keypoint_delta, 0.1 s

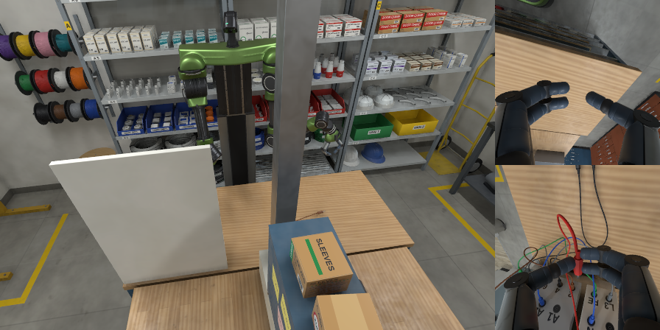R -307 915 930, -24 95 -18, 93 28 26, 5, tips 0 -11 128, 12 11 130, -12 12 130. L 462 962 1277, 7 97 -21, 95 0 30, 22, tips 0 20 130, 12 -19 131, -12 -19 130. Base. Camera 1113, -2 63 78, 100 3 0

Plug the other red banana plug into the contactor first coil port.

R461500461504501505495499501t500514490i500488493m500488493 L500500500t500500500i500499499m500499500 B500500500
